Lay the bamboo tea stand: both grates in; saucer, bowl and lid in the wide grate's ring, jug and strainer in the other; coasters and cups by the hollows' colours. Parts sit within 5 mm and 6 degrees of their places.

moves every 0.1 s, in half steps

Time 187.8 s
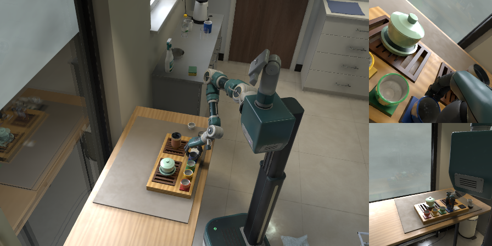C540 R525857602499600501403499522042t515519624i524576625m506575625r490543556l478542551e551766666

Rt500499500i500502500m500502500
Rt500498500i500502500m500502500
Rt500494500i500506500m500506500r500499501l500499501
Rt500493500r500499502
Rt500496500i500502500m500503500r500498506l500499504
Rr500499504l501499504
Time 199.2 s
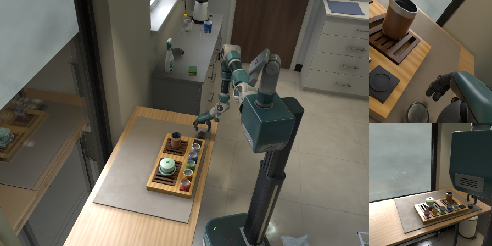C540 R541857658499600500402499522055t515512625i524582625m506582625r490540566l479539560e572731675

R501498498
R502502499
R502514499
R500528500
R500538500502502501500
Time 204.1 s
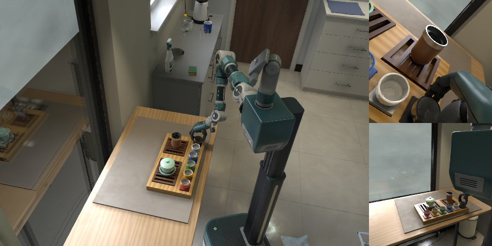C540 R533857636499600500403499523040t515520624i524575625m506574625r490543556l478542551e565740675

hold
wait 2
Rt502511498i499494499m500495499
Rt499500500i500499500m500499500
Rt500499500i500501500m500501500
Rt500499500i500502500m500502500
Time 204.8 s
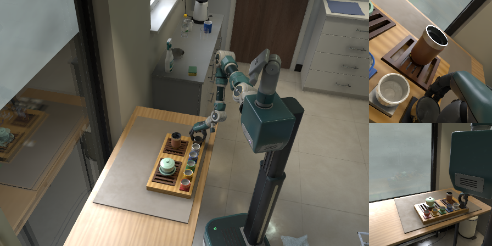C540 R533857636499600500403499523043t515517625i524576625m506575625r490543556l478542551e565740675

Rt500499500i500503500m500503500
Rt500498500i500503500m500503500
Rt500494500i500505500m500506500r500498504l500499503
Rt500495500i499503500m500504500r500499503
Rr500498507l501498506
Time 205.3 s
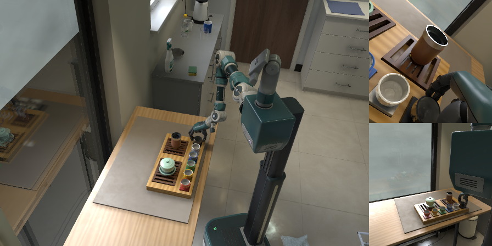C540 R533857636499600500403499523054t515512625i524581625m507581625r490542559l478541554e565740675

Rt500499500r500500504
Rr500500504l500500503
Rr500500502l500500502
R501492498r500500502l500500502
R501482498
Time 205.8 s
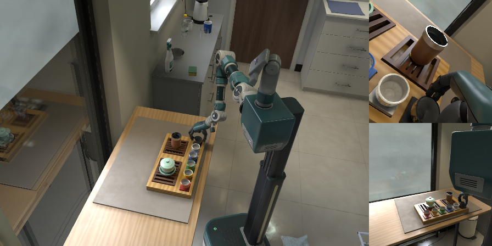C540 R533856636499600500403499523054t514512624i524581625m507581625r490541564l478539559e565740675

R500464500500494500500r500499501
R499442504500486500500r500499501
R500426515500474500500
R498422530501458502500
R498428542501448502500e589408483
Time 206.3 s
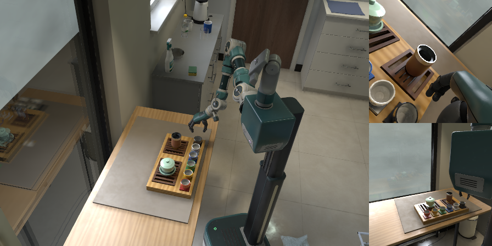C540 R532841639499600500400499504054t514512624i523581625m506581625r490540565l478539559e577723674

R497436549500446500500
R498446551500450500500
R500458550501460498500
R502470545501470498500
R501472539499474498500e610580483
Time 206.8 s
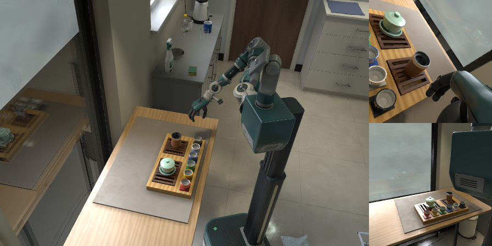C540 R532828653499600501407499463054t514512624i523581625m506581625r490540565l478539559e608719670

R499476532498478501500e569564487
R496482524498484501500e533542493
R498490513
R497496503
hold
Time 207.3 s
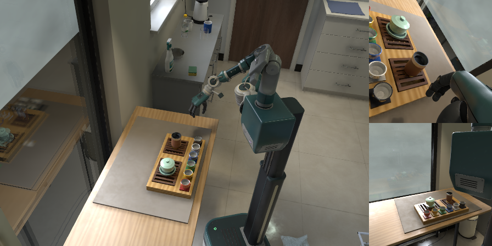C540 R532825658499600499411499454054t514512624i523581625m506581625r490540565l478539559e618728668

hold
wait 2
R497500497
hold
hold
R499500498
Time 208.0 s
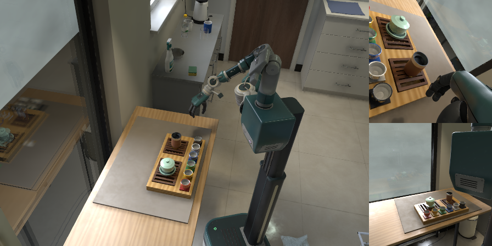C540 R532825658499600499411499454054t514512624i523581625m506581625r490540565l478539559e618728668

hold
hold
hold
hold
hold
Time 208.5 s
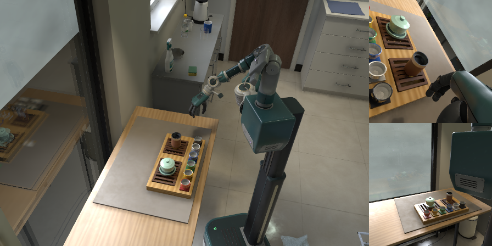C540 R532825658499600499411499454054t514512624i523581625m506581625r490540565l478539559e618728668

done
